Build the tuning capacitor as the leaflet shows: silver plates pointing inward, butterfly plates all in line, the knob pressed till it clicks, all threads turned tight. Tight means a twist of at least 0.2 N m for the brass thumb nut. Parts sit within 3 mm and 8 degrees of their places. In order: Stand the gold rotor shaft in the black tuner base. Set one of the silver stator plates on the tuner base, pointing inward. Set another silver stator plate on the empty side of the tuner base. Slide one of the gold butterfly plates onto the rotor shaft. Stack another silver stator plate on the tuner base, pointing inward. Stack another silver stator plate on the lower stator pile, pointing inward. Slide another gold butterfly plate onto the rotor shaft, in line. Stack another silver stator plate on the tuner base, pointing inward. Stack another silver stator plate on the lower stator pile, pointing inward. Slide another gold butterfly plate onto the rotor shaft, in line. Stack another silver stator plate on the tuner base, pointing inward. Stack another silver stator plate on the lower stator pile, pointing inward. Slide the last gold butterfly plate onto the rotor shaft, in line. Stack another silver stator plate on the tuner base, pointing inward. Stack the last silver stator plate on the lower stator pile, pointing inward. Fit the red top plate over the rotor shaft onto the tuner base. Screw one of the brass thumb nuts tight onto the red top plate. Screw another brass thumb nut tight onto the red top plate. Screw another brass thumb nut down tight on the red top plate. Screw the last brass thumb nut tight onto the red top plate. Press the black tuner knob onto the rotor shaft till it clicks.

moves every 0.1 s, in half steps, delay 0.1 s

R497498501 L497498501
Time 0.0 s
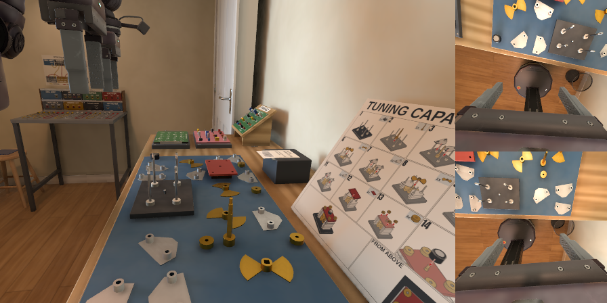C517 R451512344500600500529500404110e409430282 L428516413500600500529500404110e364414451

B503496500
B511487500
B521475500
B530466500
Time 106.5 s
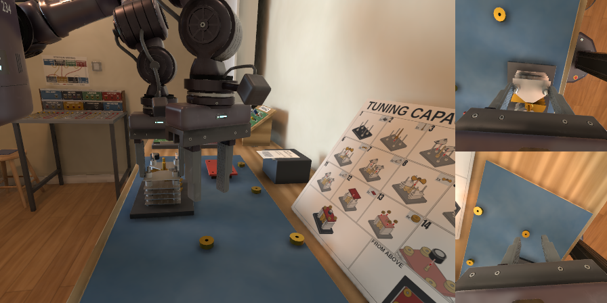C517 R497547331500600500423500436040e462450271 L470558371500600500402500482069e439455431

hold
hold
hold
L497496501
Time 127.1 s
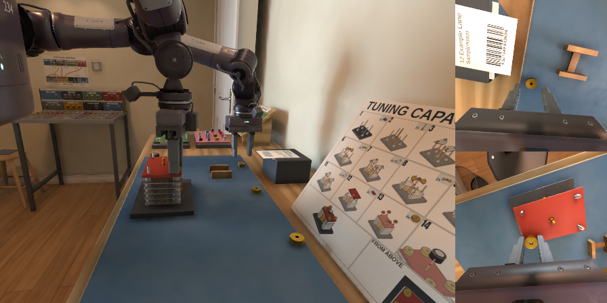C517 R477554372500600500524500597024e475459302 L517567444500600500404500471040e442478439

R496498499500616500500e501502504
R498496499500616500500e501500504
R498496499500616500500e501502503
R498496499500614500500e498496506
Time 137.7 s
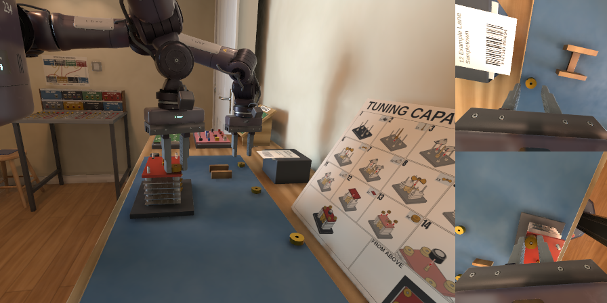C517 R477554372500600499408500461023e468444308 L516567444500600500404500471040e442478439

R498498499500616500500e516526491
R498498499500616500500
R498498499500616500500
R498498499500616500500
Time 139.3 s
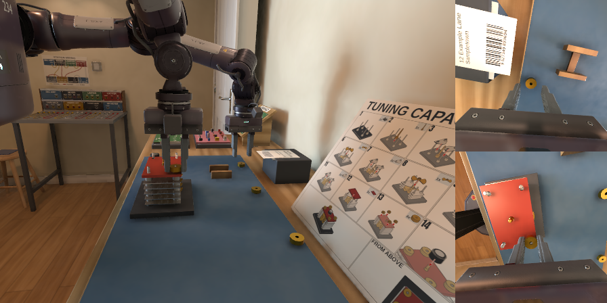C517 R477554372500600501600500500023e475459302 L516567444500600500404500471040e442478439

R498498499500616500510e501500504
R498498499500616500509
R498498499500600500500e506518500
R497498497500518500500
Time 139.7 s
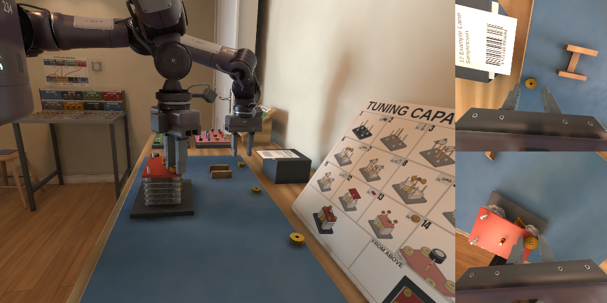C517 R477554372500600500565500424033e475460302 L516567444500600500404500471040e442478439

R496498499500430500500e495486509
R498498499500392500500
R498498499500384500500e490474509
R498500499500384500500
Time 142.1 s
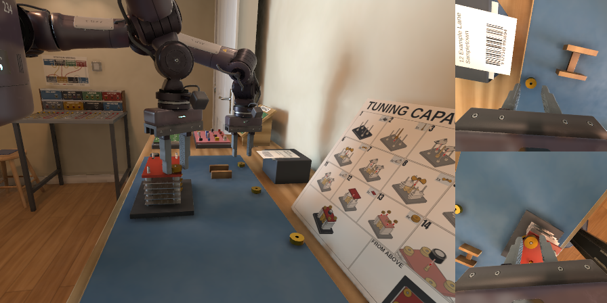C517 R477554372500600500448500415032e466441310 L516567444500600500404500471040e442478439

R496500499500392500500
R498498499500434500500
R498498499500478500500
hold
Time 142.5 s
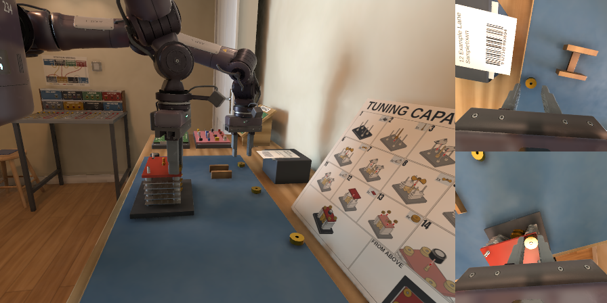C517 R477554372500600500497500400024e464438312 L516567444500600500404500471040e442478439

hold
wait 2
R498498499500546500500
R498498499500594500500
R498498499500610500500
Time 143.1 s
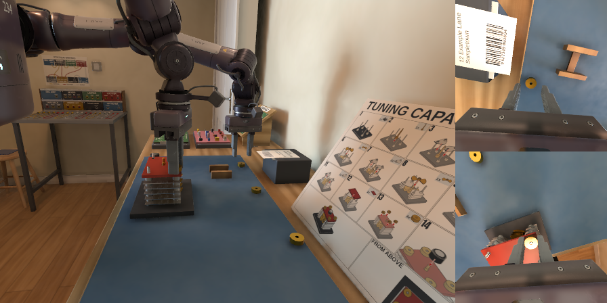C517 R477554372500600500483500401024e464439311 L516567444500600500404500471040e442478439

R498498499500610500500
R498498499500610500500
R498498499500610500500e516524491
R498498499500610500500
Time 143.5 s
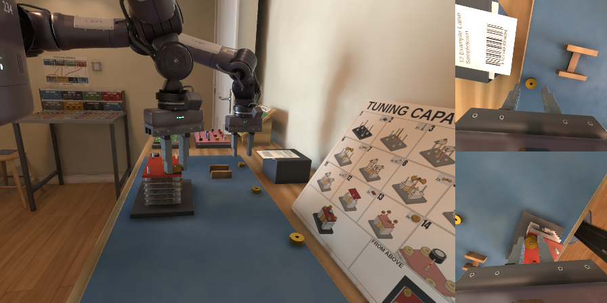C517 R477554372500600500410500456024e470447307 L516567444500600500404500471040e442478439

R498498499500610500500
R498498499500610500500
R498498499500610500500e511524493
R498498499500610500500
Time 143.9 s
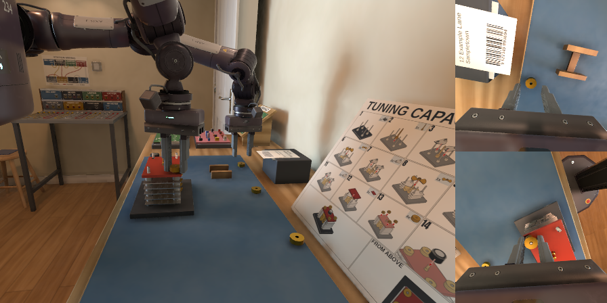C517 R477554372500600500408500538024e472452305 L516567444500600500404500471040e442478439

R498498499500612500500
R498498499500612500500
R498498499500606500500e508520496
R498498499500588500500
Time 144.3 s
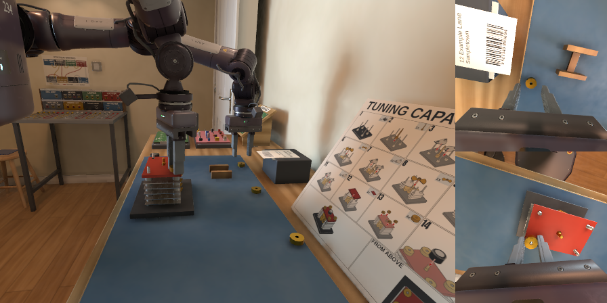C517 R477554372499600500458500591024e474457303 L516567444500600500404500471040e442478439

R498498499500570500500
R498498499500560500500
R498498499500558500500e497492508
R498498499500560500500
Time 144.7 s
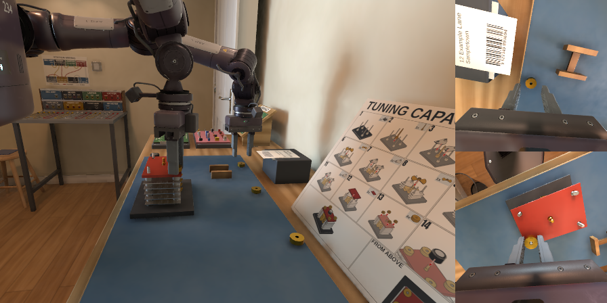C517 R477554372499600500515500599024e475460302 L516567444500600500404500471040e442478439

R498498499499560497500
R498498499498560499500e503508503
R498498499500560500500e499494504
R498498499500560500500e496488505
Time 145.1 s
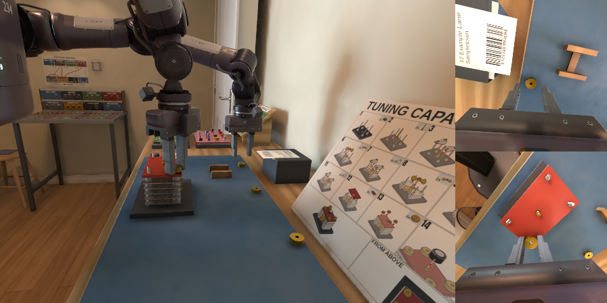C517 R477554372500600500557500582024e475460302 L516567444500600500404500471040e442478439

R498498499500556500500
R498498499500544500500
R498498499500530500500
R498498499500522500500
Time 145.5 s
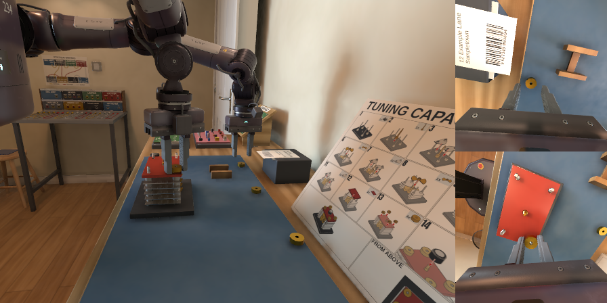C517 R477554372500600500584500555024e475459302 L516567444500600500404500471040e442478439

R498498499500496500500
hold
hold
hold
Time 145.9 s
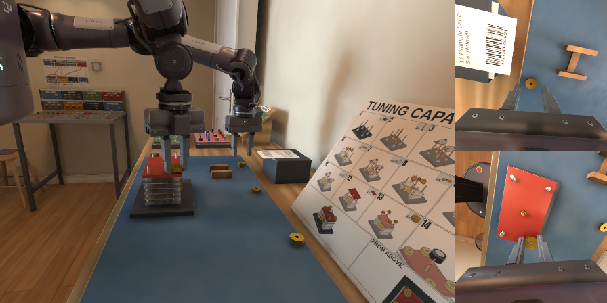C517 R477554372500600500585500552024e475460302 L516567444500600500404500471040e442478439

hold
R498498499500528500500e501502503
R498498499500552500500e496490505
R498498499500542500500
hold
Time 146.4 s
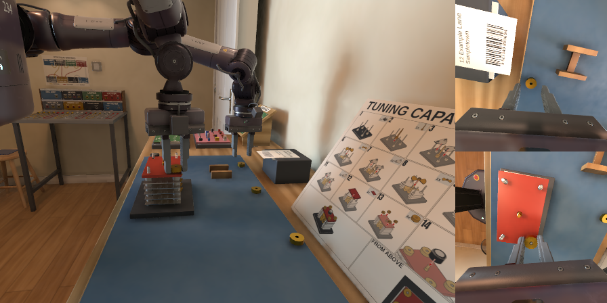C517 R477554372500600500593500536024e475458303 L516567444500600500404500471040e442478439

hold
hold
R498498499500504500514
R498494499501504498500
R498484499
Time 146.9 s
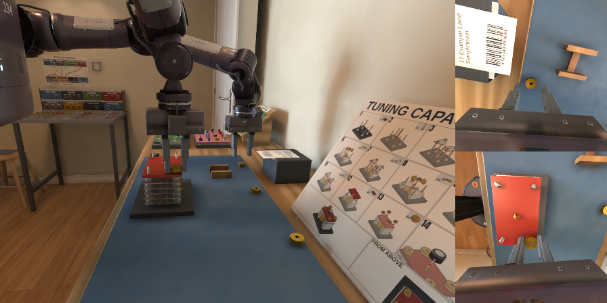C517 R477554372500600500595500530024e475458303 L516567444500600500404500471040e442478439

R500470500500500500517
R507466505501482498500
R512486507498458499500e494482517
R527498514498434499500e494482530
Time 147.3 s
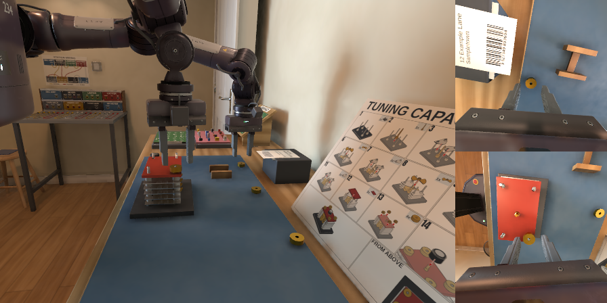C517 R479549373500600500589500545041e473455303 L516567444500600500404500471040e442478439

R536500519500414500500e494484530
R539500521500406500500e493486531
R538500518500406500500e492486535
R538498518500406500500e489484536 L494496498
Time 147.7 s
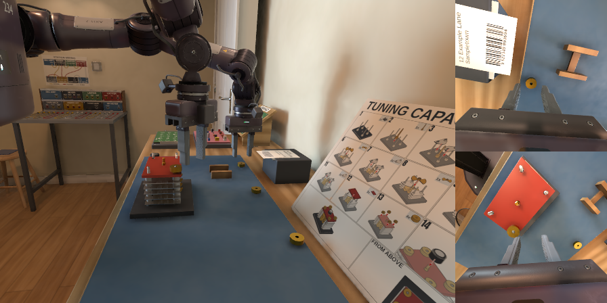C517 R487550377500600500549500587041e472452308 L517567444500600500404500471040e442478438

R537498520500404500500e488486538
R537498520503404499500e488488540
R539498521503406499500
R539498521500406500500e496506541
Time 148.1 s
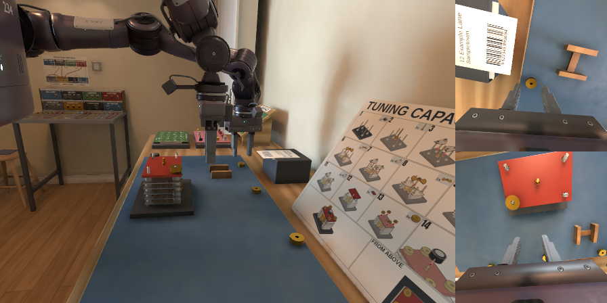C517 R496550382500600500478500598041e469448316 L517567444500600500404500471040e442478438

R537498520500404500500e504520536
R537500520500404500500e506528532
R538500518501404498500e504528536
R537498520501404498500e502528537
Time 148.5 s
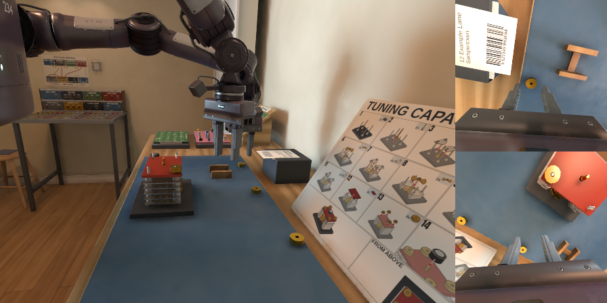C517 R505550386499600500419500558041e469450323 L517567444500600500404500471040e442478438

R538498518500406500500e502534541
R536500517500406500500e500534542
R538502518500404500500e497538544
R538512518500404500500e496550552
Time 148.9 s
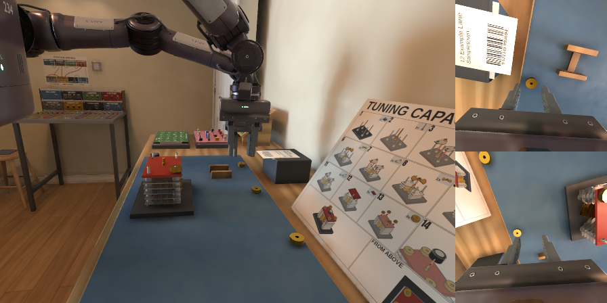C517 R514550391500600500401500490041e469456331 L517567444500600500404500471040e442478439

R536530519500406500500e492556557
R533556516500414500500e491564554
R527572514501428498500e488568551
R514564507501454498500e492556533
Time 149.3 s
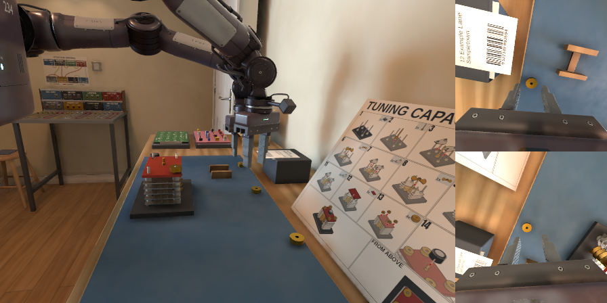C517 R522559395499600499429499430041e468466341 L517567444500600500404500471040e442478439

R504542499500480500500
R499520496502494501500
hold
hold
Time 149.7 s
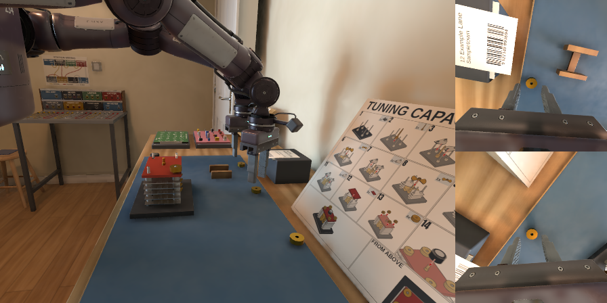C517 R524567396499600500441499420041e467474346 L517567444500600500404500471040e442478439

hold
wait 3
R494498494
hold
hold
